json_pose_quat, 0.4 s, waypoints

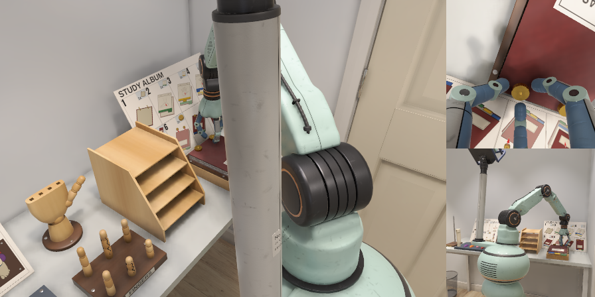R 508 -246 829, 0 1 -100, -9 100 1, 36, tips 0 -27 147, 22 13 146, -23 13 146. Base. Camera -217 412 1482, 58 -57 -59, -69 -72 1
{"arm": {"position": [0.508, -0.246, 0.829], "rotation": [0.001, 0.046, -0.999, -0.004], "gripper": 0.036, "thumb": [0.000, -0.027, 0.147], "index": [0.022, 0.013, 0.146], "middle": [-0.023, 0.013, 0.146]}, "base": [0.000, 0.000, 0.000]}

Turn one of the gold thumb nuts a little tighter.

{"arm": {"gripper": 0.022, "thumb": [0.000, -0.018, 0.147], "index": [0.016, 0.010, 0.146], "middle": [-0.016, 0.009, 0.147]}}
